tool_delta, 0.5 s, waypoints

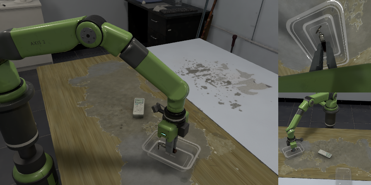R 104 563 532, 0 100 0, 61 0 79, 11. Camera 584, 0 53 85, 100 0 0

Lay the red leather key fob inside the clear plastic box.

R474500516500500500490
